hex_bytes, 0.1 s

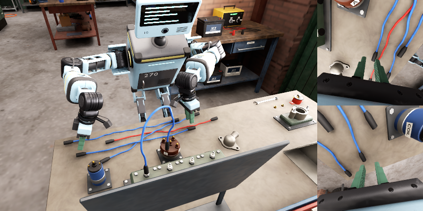R -319 628 553, -33 92 -20, 22 -13 -97, 26. L 153 624 711, 16 99 -5, -40 11 91, 23. Camera 717, 0 61 79, 100 0 0

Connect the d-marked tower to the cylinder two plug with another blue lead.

7F17BD89584279C790C2B7EB8308937C077E84DC9B
